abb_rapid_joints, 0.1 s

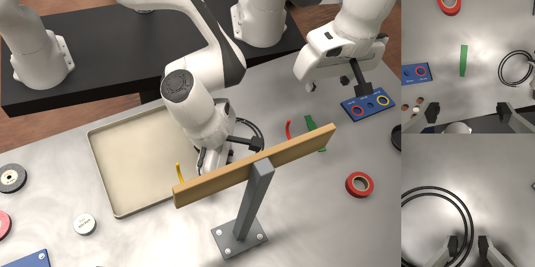R joints 63 34 -18 114 59 17 113, 546 86 849, 20 37 -91, 88 -48 0, 28. L joints 20 -19 -19 154 0 37 -176, 483 337 990, 13 -11 -99, 5 -99 12, 80. Camera 929 -96 1673, -49 14 -86, 25 97 2
T_ROB_R: MoveAbsJ [62.5,33.9,-17.8,113.5,59.4,17.3,113.2], vmax, fine, tool0;
T_ROB_R: g_MoveTo 28.0;
T_ROB_L: MoveAbsJ [20.0,-19.0,-19.1,153.5,0.1,37.0,-175.6], vmax, fine, tool0;
T_ROB_L: g_MoveTo 80.0;

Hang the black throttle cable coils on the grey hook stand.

T_ROB_R: MoveAbsJ [61.0,36.8,-15.9,111.2,61.6,16.2,111.3], vmax, fine, tool0;
T_ROB_L: MoveAbsJ [20.0,-19.0,-19.2,153.5,0.2,37.0,-175.6], vmax, fine, tool0;
